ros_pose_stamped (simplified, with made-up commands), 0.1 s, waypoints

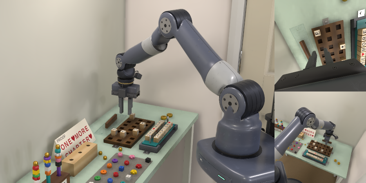R 222 -561 74, 0 0 -100, -70 72 0, 27. Base. Camera 940 1095 836, -40 -85 -35, -91 42 2
pose: {position: {x: 0.2218, y: -0.5608, z: 0.0737}, orientation: {x: 0.377, y: -0.926, z: -0.001, w: 0.001}}
gripper: {position: 0.0267}
base: {forward: 0.0000, left: 0.0000, turn_left: 0.000}

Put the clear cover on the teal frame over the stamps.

pose: {position: {x: 0.2674, y: -0.5988, z: 0.0663}, orientation: {x: 0.384, y: -0.924, z: 0.001, w: -0.002}}
base: {forward: 0.0002, left: -0.0011, turn_left: 0.001}
